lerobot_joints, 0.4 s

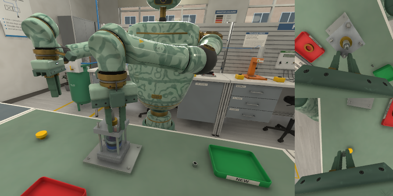R joints 74 55 -52 105 135 -142 -12, 484 -320 181, 0 -1 -100, 94 35 0, 12. L joints 87 -7 -69 52 109 -124 -44, 566 -45 139, 0 0 -100, -62 79 0, 23. Torso joints 287. Base. Camera 858 111 351, -91 -21 -37, -24 97 2
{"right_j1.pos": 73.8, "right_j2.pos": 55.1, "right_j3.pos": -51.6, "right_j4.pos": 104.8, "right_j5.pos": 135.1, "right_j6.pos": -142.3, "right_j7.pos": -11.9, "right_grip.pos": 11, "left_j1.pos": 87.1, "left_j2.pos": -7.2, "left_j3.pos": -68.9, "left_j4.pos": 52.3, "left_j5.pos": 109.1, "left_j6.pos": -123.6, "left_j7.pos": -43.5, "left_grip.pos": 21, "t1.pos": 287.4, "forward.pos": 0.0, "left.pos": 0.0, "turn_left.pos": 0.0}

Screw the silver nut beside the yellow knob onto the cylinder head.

{"right_j1.pos": 77.9, "right_j2.pos": 48.2, "right_j3.pos": -56.7, "right_j4.pos": 102.0, "right_j5.pos": 133.5, "right_j6.pos": -141.2, "right_j7.pos": -8.0, "right_grip.pos": 0, "left_j1.pos": 88.4, "left_j2.pos": -7.4, "left_j3.pos": -68.6, "left_j4.pos": 51.8, "left_j5.pos": 111.0, "left_j6.pos": -125.2, "left_j7.pos": -42.3, "left_grip.pos": 25, "t1.pos": 287.9, "forward.pos": 0.0, "left.pos": -0.1, "turn_left.pos": 0.0}
